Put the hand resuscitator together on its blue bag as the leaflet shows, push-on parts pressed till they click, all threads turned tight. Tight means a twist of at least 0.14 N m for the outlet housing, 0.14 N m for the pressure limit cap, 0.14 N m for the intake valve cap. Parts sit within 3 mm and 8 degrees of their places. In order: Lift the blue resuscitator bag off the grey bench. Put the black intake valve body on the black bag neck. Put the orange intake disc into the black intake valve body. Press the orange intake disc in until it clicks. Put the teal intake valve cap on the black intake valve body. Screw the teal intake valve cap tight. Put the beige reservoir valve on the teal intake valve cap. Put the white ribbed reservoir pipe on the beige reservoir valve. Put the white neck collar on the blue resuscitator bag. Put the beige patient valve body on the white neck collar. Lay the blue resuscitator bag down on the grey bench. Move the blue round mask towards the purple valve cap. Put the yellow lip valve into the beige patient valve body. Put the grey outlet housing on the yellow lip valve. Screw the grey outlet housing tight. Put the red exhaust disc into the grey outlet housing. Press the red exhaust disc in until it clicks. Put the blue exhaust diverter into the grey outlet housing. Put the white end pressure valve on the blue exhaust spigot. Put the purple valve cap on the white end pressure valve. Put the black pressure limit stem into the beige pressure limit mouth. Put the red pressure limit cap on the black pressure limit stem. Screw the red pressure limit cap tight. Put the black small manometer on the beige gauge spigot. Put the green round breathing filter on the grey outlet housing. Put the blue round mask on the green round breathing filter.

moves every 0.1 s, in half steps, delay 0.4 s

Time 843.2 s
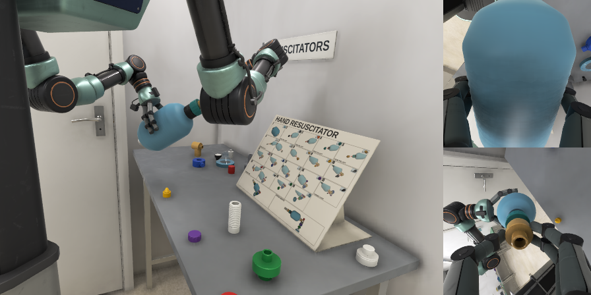C515 R490519475423558527552581474034t500475644i512527646m488527646e503512391 L450546489551582474536507593117t500567646i512433647m488433647e388516433

R520484491i500504500
R526478489t500497500
R529474486
R529476486
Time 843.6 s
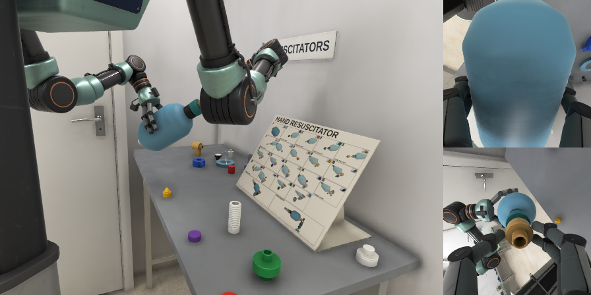C515 R490518474423558527552581474044t500471644i512531646m488531646e504512390 L450546489551582474536507593117t500567646i512433647m488433647e388516433

R518484490
hold
hold
R497498499
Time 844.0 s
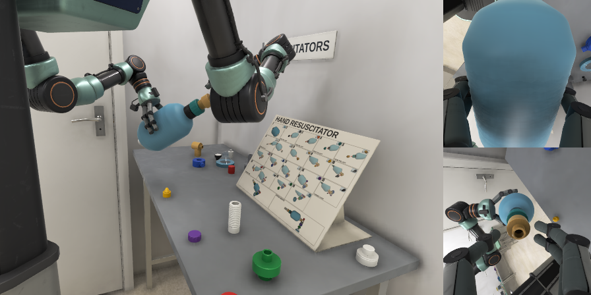C515 R495515473423558527552581474054t500464645i512535646m488535646e509511389 L450546489551582474536507593117t500567646i512433647m488433647e388516433

R500498500501502497500t500503500i500497500m500497500
R512494515505510485500t500510499i500492499m500492499
R526490533513522470500t500502500i500497500m500498500
R545476550520534455500t500513497i500489498m500490498
